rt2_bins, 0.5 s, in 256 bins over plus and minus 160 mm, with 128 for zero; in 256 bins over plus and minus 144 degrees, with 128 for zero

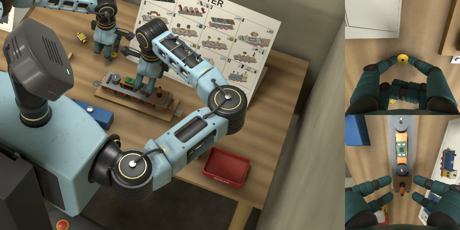R 451 -49 102, 0 0 -100, 98 17 0, 36, tips 19 -26 110, 19 26 111, -19 26 110, -19 -26 110. L 535 163 18, 0 0 -100, -98 -18 0, 18, tips 18 18 132, 19 -17 133, -19 19 81, -19 -12 105. Base. Camera -388 -540 1459, 48 24 -84, 52 -85 6

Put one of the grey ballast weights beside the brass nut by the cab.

0 128 128 128 128 128 128 173 128 128 128 128 128 128 128 128 128 128 128 128 128 128 128 128 128 128 166 128 143 130 128 107 132 128 128 128 128 128 128 128 128 128
